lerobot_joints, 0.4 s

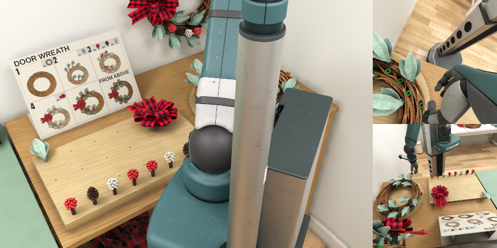R joints 77 34 108 38 159, 174 -492 128, 34 -50 -80, -45 66 -60, 14, tips 17 26 106, 18 66 107, 6 43 74. Torso joints 717. Base. Camera -165 583 940, 34 -69 -64, -91 -42 -3
{"j1.pos": 76.7, "j2.pos": 34.4, "j3.pos": 108.1, "j4.pos": 37.6, "j5.pos": 159.1, "grip.pos": 15, "thumb_x.pos": 17.0, "thumb_y.pos": 25.6, "thumb_z.pos": 105.7, "index_x.pos": 17.6, "index_y.pos": 66.1, "index_z.pos": 107.0, "middle_x.pos": 6.5, "middle_y.pos": 43.4, "middle_z.pos": 74.5, "t1.pos": 716.5, "forward.pos": 0.0, "left.pos": 0.0, "turn_left.pos": 0.0}

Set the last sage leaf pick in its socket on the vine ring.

{"j1.pos": 69.5, "j2.pos": 31.0, "j3.pos": 114.5, "j4.pos": 34.5, "j5.pos": 149.8, "grip.pos": 14, "thumb_x.pos": 17.0, "thumb_y.pos": 26.9, "thumb_z.pos": 106.1, "index_x.pos": 17.2, "index_y.pos": 67.0, "index_z.pos": 107.8, "middle_x.pos": 5.5, "middle_y.pos": 43.4, "middle_z.pos": 74.5, "t1.pos": 716.5, "forward.pos": 0.0, "left.pos": 0.0, "turn_left.pos": 0.0}
